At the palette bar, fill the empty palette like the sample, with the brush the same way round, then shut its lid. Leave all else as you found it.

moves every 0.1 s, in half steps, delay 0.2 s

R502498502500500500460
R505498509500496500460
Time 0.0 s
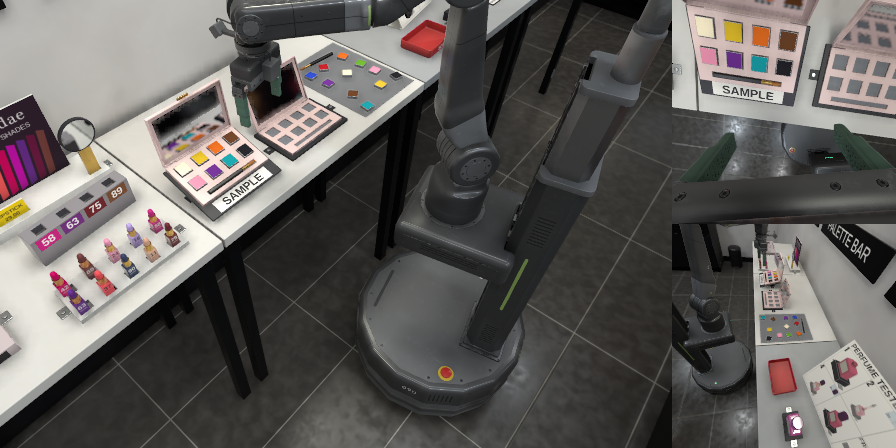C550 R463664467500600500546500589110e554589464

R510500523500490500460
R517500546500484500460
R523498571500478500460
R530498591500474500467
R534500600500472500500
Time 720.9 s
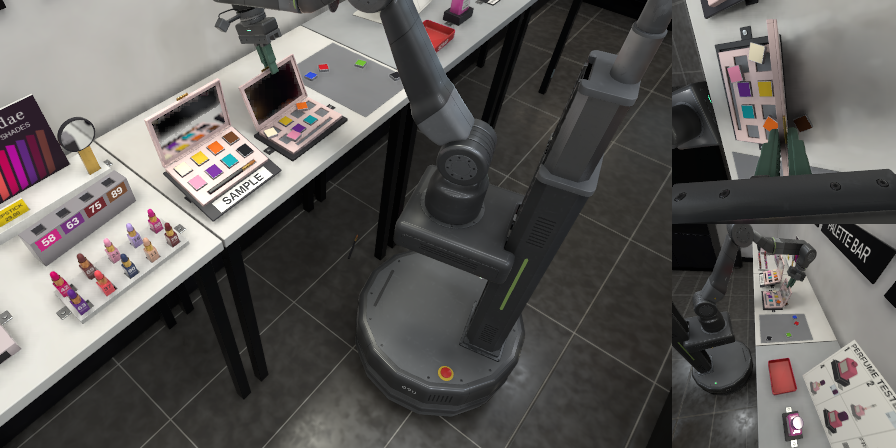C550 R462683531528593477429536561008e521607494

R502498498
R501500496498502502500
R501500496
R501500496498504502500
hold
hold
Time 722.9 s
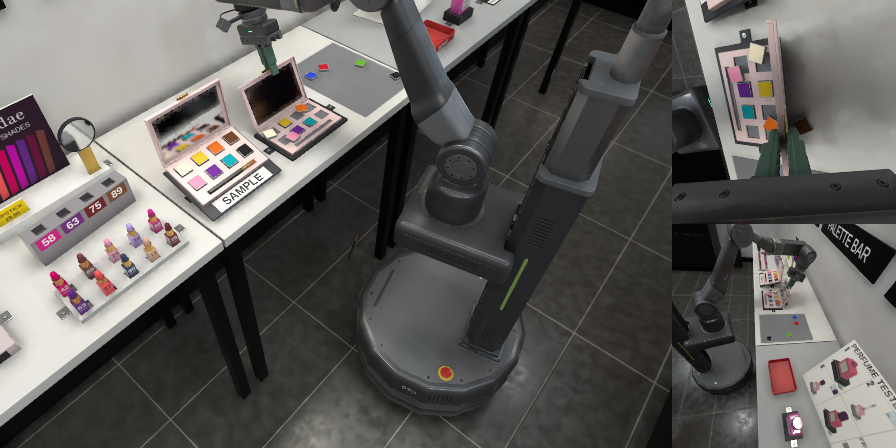C550 R462684531526593475430536561008e521606495

hold
hold
hold
hold
R502498500500500502516
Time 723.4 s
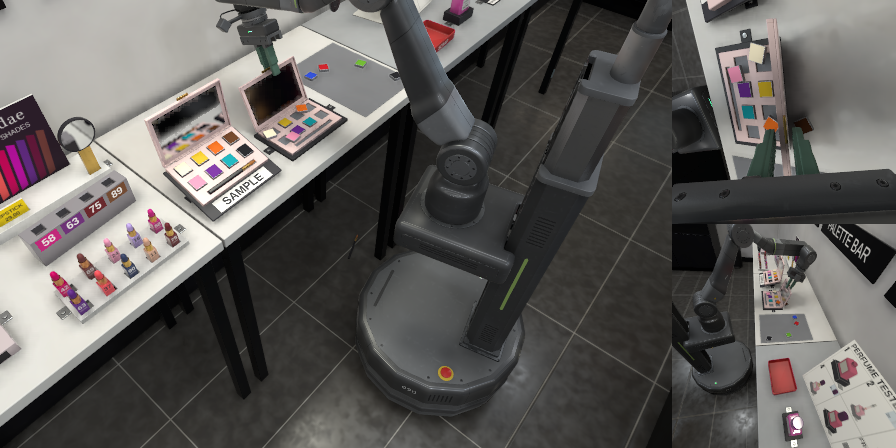C550 R462684531526593474430537561014e521607495

hold
hold
hold
hold
hold
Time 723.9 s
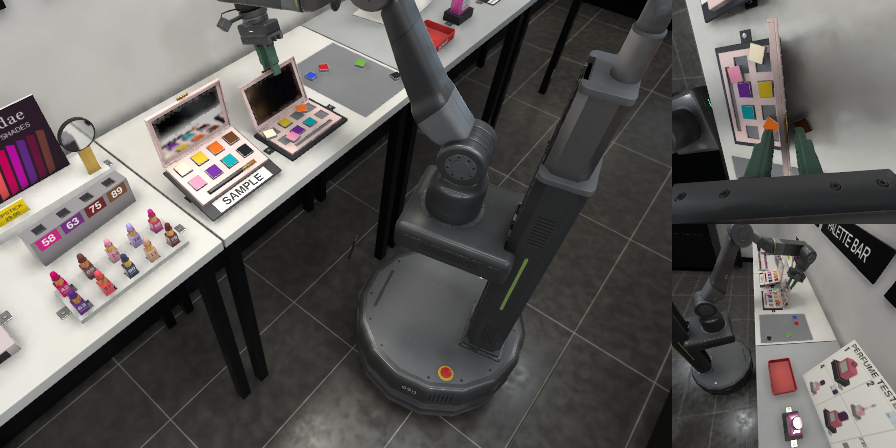C550 R462684531525593474430536561030e521606495

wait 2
R498488502
R495476505
R491462509
R490454512
R490454512
R491462509
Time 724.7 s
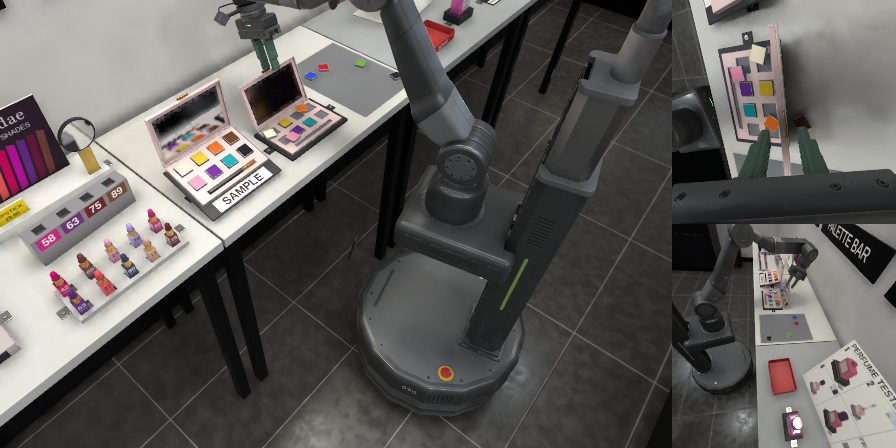C550 R461678533525593474430536561030e521607495

R495474507
R498486502
hold
hold
hold
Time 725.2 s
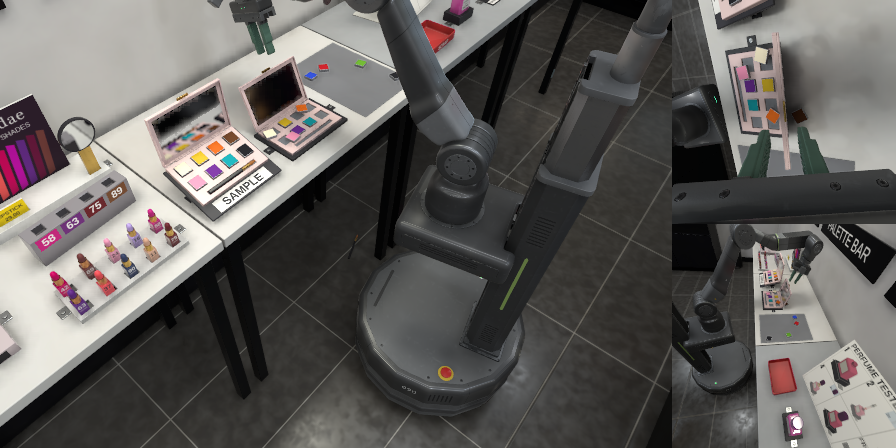C550 R459671535525593474430536561030e520608496

R502498500
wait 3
R498502502506506501507
R495508507514514500500
R488512514517522495500
R481518523519526491500
R477530532518528487500
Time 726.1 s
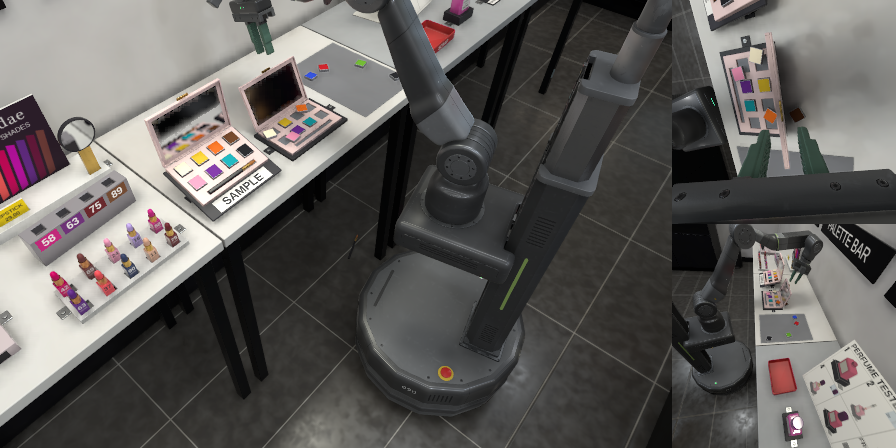C550 R458672536524595479434532568035e519608496

R475538534518530487500
R479548532518530485500
R488556524516530485500
R498564512514530484500
R510564502514530484500
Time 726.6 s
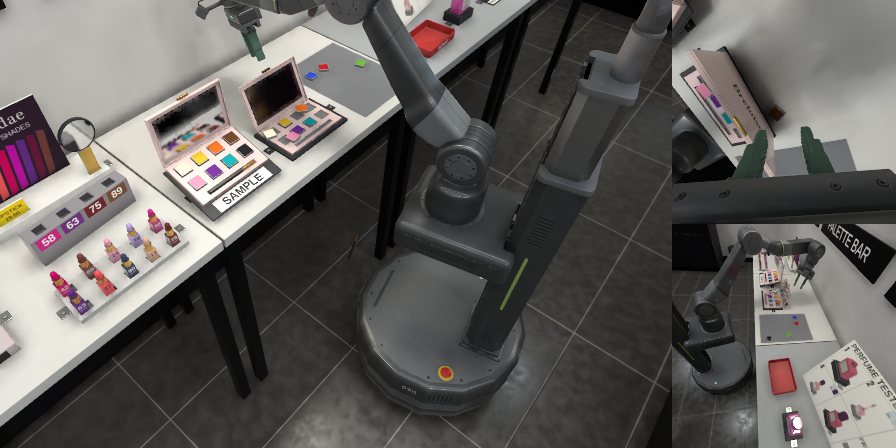C550 R452683544531594487459526587037e508619500

R519564493514530484500
R526558488515528481500
R534550483513528480500
R535542478513530482500
R537528478513530482500
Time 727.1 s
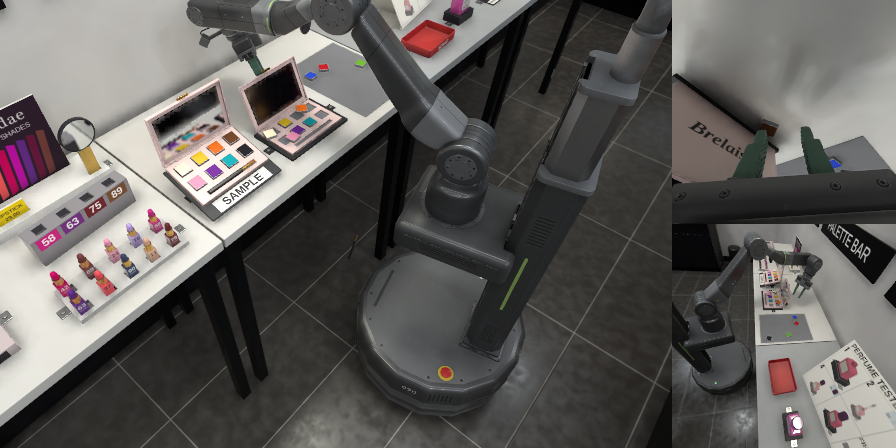C550 R455700544543589489489518598037e504623500

R533520479513528480500
R528514484511528480500
R522510486511528480500
R517506489509524482500
R511504492506516485500
